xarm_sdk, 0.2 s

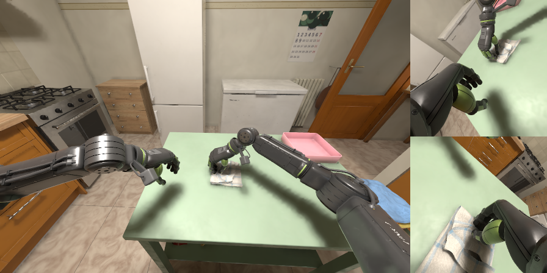R 526 -43 817, 2 -1 -100, 9 100 -1, 7, tips 15 36 125, 21 60 126, 4 55 125, -13 55 121, -27 59 109. L 405 134 931, 7 -5 -100, -85 53 -9, 36, tips 15 -21 124, 21 -72 125, 4 -73 125, -13 -73 121, -28 -75 109. Base. Camera 109 3 1309, 81 2 -58, 2 -100 0
right.set_servo_cartesian([526.3, -43.3, 816.9, -179.6, 1.0, 174.6])
right.set_gripper_position(60)
right.move_thumb(14.8, 35.9, 124.6)
right.move_index(21.3, 60.4, 126.0)
right.move_middle(4.0, 54.8, 125.1)
right.move_ring(-12.8, 55.5, 121.5)
right.move_little(-27.5, 58.5, 109.0)
left.set_servo_cartesian([404.9, 133.5, 931.3, -174.9, -0.2, -122.0])
left.set_gripper_position(322)
left.move_thumb(15.4, -21.2, 124.1)
left.move_index(21.0, -72.5, 125.1)
left.move_middle(4.2, -72.7, 125.2)
left.move_ring(-12.7, -72.6, 121.3)
left.move_little(-27.9, -75.0, 108.7)
base.move(0.0, 0.0, 0.0)

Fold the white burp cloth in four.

right.set_servo_cartesian([525.0, -45.1, 812.0, -179.2, 0.8, 174.6])
right.set_gripper_position(7)
right.move_thumb(14.8, 40.7, 124.6)
right.move_index(21.3, 60.7, 125.0)
right.move_middle(4.1, 49.9, 125.1)
right.move_ring(-12.8, 50.5, 121.5)
right.move_little(-27.5, 53.4, 109.0)
left.set_servo_cartesian([405.3, 133.4, 931.1, -175.0, -0.2, -122.0])
left.move_thumb(15.3, -20.6, 124.3)
left.move_index(21.7, -72.6, 125.6)
left.move_middle(4.2, -73.2, 125.0)
left.move_little(-27.8, -75.0, 108.7)
base.move(0.0, -0.1, 0.0)
